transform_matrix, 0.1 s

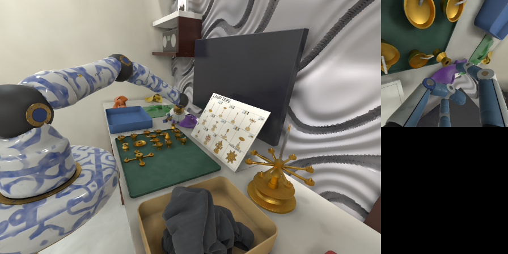R 620 460 867, 18 68 -71, 17 69 70, 48, tips 0 28 103, 29 17 147, -30 17 147. Base. Camera 203 -461 1255, 46 80 -39, 88 -48 4
matrix: -0.968 0.171 0.185 0.620 0.251 0.690 0.679 0.460 -0.011 0.703 -0.711 0.867; gripper: 0.048; thumb: 0.000 0.028 0.103; index: 0.029 0.017 0.147; middle: -0.030 0.017 0.147
base: 0.000 0.000 0.000

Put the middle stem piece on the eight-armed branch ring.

matrix: -0.974 0.146 0.174 0.620 0.226 0.689 0.689 0.483 -0.019 0.710 -0.704 0.864; thumb: 0.000 0.028 0.102; index: 0.030 0.016 0.147
